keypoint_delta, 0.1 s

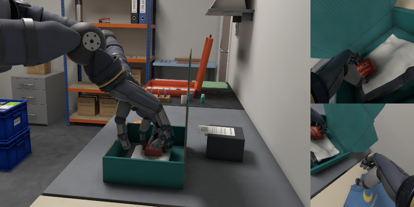R -25 225 578, 0 100 0, 95 0 30, 40, tips 15 19 124, 21 74 126, 4 75 125, -12 75 121, -27 77 109. L 10 361 881, 0 100 0, -99 0 14, 47, tips 16 -14 124, 21 -76 125, 4 -77 125, -12 -77 122, -28 -73 109. Base. Camera 386, 1 24 97, 100 -3 0

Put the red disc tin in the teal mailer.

R500500500505500501496500499t500500500i500500500m500500500r499499501l500500500 L500499500510500498491500501t500495500i500498501m500496500r500494500l500492501 B500500500
